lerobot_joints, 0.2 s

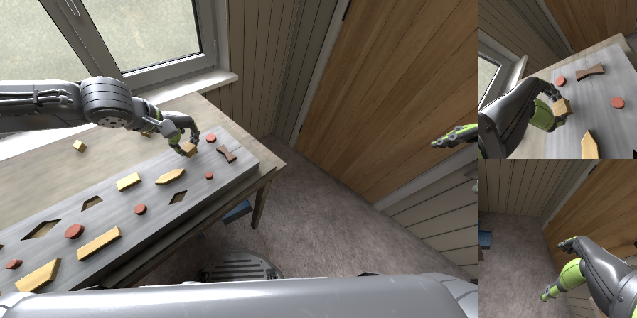R joints 114 113 -75 126 -90 91 -159, 278 -471 160, 1 0 -100, 99 -16 1, 96, tips 15 -12 123, 21 106 124, 4 106 125, -13 107 122, -28 104 102. L joints 124 53 -117 127 78 -51 49, 425 134 83, 1 0 -100, -85 52 -1, 29, tips 15 -23 124, 24 -67 125, 7 -67 125, -10 -42 56, -22 -42 51. Torso joints 242. Base. Head -2 51. Camera 95 -4 426, 63 -2 -78, -4 -100 0
{"right_j1.pos": 114.4, "right_j2.pos": 113.2, "right_j3.pos": -75.3, "right_j4.pos": 126.3, "right_j5.pos": -89.6, "right_j6.pos": 90.7, "right_j7.pos": -158.7, "right_grip.pos": 100, "right_thumb_x.pos": 14.9, "right_thumb_y.pos": -12.1, "right_thumb_z.pos": 123.1, "right_index_x.pos": 21.1, "right_index_y.pos": 105.7, "right_index_z.pos": 124.2, "right_middle_x.pos": 4.0, "right_middle_y.pos": 106.3, "right_middle_z.pos": 125.3, "right_ring_x.pos": -12.5, "right_ring_y.pos": 106.7, "right_ring_z.pos": 121.6, "right_little_x.pos": -28.1, "right_little_y.pos": 104.4, "right_little_z.pos": 102.2, "left_j1.pos": 124.0, "left_j2.pos": 52.9, "left_j3.pos": -117.4, "left_j4.pos": 127.2, "left_j5.pos": 78.3, "left_j6.pos": -50.8, "left_j7.pos": 48.6, "left_grip.pos": 30, "left_thumb_x.pos": 15.1, "left_thumb_y.pos": -22.8, "left_thumb_z.pos": 124.3, "left_index_x.pos": 23.9, "left_index_y.pos": -66.6, "left_index_z.pos": 125.3, "left_middle_x.pos": 7.3, "left_middle_y.pos": -67.3, "left_middle_z.pos": 125.0, "left_ring_x.pos": -10.1, "left_ring_y.pos": -42.4, "left_ring_z.pos": 56.0, "left_little_x.pos": -21.9, "left_little_y.pos": -41.9, "left_little_z.pos": 50.5, "t1.pos": 242.5, "forward.pos": 0.0, "left.pos": 0.0, "turn_left.pos": 0.0, "pan.pos": -2.3, "tilt.pos": 51.2}

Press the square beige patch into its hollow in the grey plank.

{"right_j1.pos": 114.4, "right_j2.pos": 113.2, "right_j3.pos": -75.3, "right_j4.pos": 126.3, "right_j5.pos": -89.6, "right_j6.pos": 90.7, "right_j7.pos": -158.7, "right_grip.pos": 100, "right_thumb_x.pos": 14.9, "right_thumb_y.pos": -12.0, "right_thumb_z.pos": 123.1, "right_index_x.pos": 21.1, "right_index_y.pos": 105.6, "right_index_z.pos": 124.3, "right_middle_x.pos": 3.9, "right_middle_y.pos": 106.3, "right_middle_z.pos": 125.3, "right_ring_x.pos": -12.6, "right_ring_y.pos": 106.7, "right_ring_z.pos": 121.6, "right_little_x.pos": -28.2, "right_little_y.pos": 104.3, "right_little_z.pos": 102.2, "left_j1.pos": 123.0, "left_j2.pos": 52.9, "left_j3.pos": -117.8, "left_j4.pos": 127.6, "left_j5.pos": 76.1, "left_j6.pos": -50.3, "left_j7.pos": 50.1, "left_grip.pos": 15, "left_thumb_x.pos": 18.9, "left_thumb_y.pos": -58.2, "left_thumb_z.pos": 111.5, "left_index_x.pos": 21.3, "left_index_y.pos": -48.6, "left_index_z.pos": 119.3, "left_middle_x.pos": 6.0, "left_middle_y.pos": -50.5, "left_middle_z.pos": 118.2, "left_ring_x.pos": -10.2, "left_ring_y.pos": -42.6, "left_ring_z.pos": 55.8, "left_little_x.pos": -21.5, "left_little_y.pos": -41.9, "left_little_z.pos": 50.4, "t1.pos": 242.5, "forward.pos": -0.2, "left.pos": 0.0, "turn_left.pos": 0.0, "pan.pos": -2.3, "tilt.pos": 51.2}
